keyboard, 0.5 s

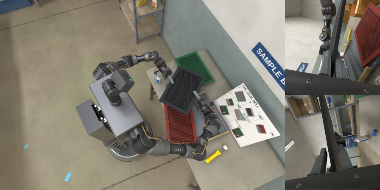R 367 1179 496, -47 -1 88, -1 100 1, 27. L 205 1178 587, 44 0 -90, -1 100 0, 8. Base. Camera 2161, -3 92 38, 100 3 0

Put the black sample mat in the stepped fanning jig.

R> f1 x27 L> x8
